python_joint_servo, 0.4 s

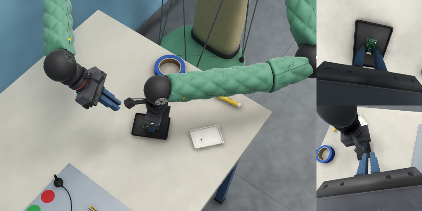R joints 66 2 -66 61 -83 80 110, 842 273 179, -35 59 -73, 86 51 0, 8. L joints 35 48 -45 100 58 -90 -23, 750 339 18, 5 -7 -100, -86 -51 0, 24. Torso joints 763. Camera 1280 828 1261, -41 -36 -84, -67 75 0
right.servo_j([1.148, 0.033, -1.152, 1.064, -1.442, 1.399, 1.917])
right.gripper.move(0.008)
left.servo_j([0.612, 0.832, -0.779, 1.751, 1.015, -1.566, -0.396])
left.gripper.move(0.024)
torso.move(0.763)

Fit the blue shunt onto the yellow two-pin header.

right.servo_j([1.148, 0.035, -1.151, 1.065, -1.442, 1.399, 1.917])
right.gripper.move(0.009)
left.servo_j([0.612, 0.832, -0.779, 1.750, 1.017, -1.567, -0.397])
left.gripper.move(0.039)
